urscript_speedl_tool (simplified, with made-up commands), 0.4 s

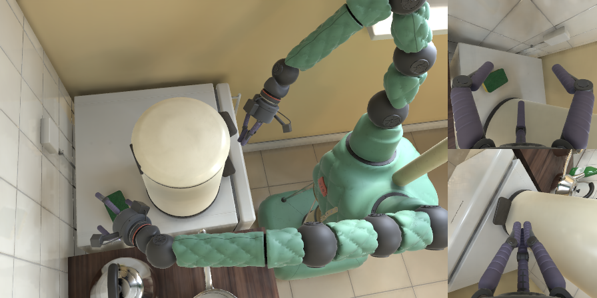R 149 1054 479, -41 71 -58, 5 -61 -79, 6. L -228 1022 252, -67 52 53, -36 -85 38, 102. Camera 1236, 8 92 39, 100 -8 0

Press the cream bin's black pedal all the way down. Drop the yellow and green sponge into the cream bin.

right: speedl(in_tool([0.029, -0.053, 0.062, 0.00, 0.00, 0.00]), a=5)
right: rq_move(234)
left: speedl(in_tool([-0.005, -0.073, 0.044, 0.00, 0.00, 0.00]), a=5)
left: rq_move(0)
